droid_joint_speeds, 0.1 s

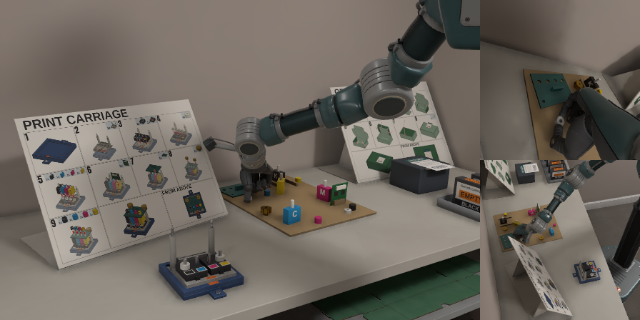R joints 31 32 -38 51 5 -67 95, 564 -426 1, 0 -1 -100, 27 -96 1, 5, tips 18 31 106, 18 60 107, 6 43 73, -10 41 65, -22 39 59. Torso joints 911. Base. Camera 53 692 445, 42 -87 -26, -90 -44 1

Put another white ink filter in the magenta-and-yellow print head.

[-0.05, 0.08, 0.03, 0.21, 0.03, -0.13, -0.02, 0.99, 0.000, 0.000, 0.000, 0.000, 0.000, 0.000, 0.000, 0.000, 0.000, 0.000, 0.000, 0.000, 0.002, 0.000, -0.014, 0.000, 0.000, 0.000, 0.00]
